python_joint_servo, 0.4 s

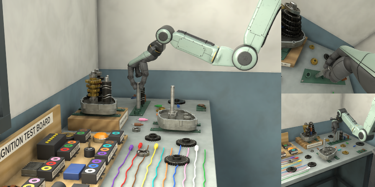R joints -15 13 98 -10 -75 15, 649 139 124, 0 0 -100, 100 -1 0, 7, tips 20 42 148, 31 66 150, 8 70 150, -13 50 70. Torso joints 788. Base. Camera -238 1652 457, 49 -85 -21, -87 -50 0
arm.servo_j([-0.267, 0.229, 1.713, -0.172, -1.315, 0.263])
arm.gripper.move(0.007)
arm.move_thumb(0.020, 0.042, 0.148)
arm.move_index(0.031, 0.066, 0.150)
arm.move_middle(0.008, 0.070, 0.150)
arm.move_ring(-0.013, 0.050, 0.070)
torso.move(0.788)
base.move(0.000, 0.000, 0.000)

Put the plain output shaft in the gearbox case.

arm.servo_j([-0.315, 0.200, 1.864, -0.197, -1.443, 0.284])
arm.gripper.move(0.000)
arm.move_thumb(0.022, 0.057, 0.143)
arm.move_index(0.029, 0.058, 0.147)
arm.move_middle(0.007, 0.063, 0.146)
arm.move_ring(-0.013, 0.051, 0.068)
